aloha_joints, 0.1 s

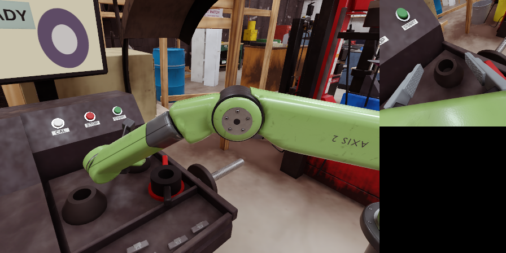R joints -44 76 48 127 -80 142, 585 274 907, 76 -51 -40, -56 -83 0, 100. Camera 36 456 1243, 74 -53 -42, -58 -82 2
[-0.770, 1.331, 0.838, 2.214, -1.389, 2.470, 0.96]

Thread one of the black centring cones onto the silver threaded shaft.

[-0.746, 1.409, 0.778, 2.183, -1.359, 2.475, 0.96]
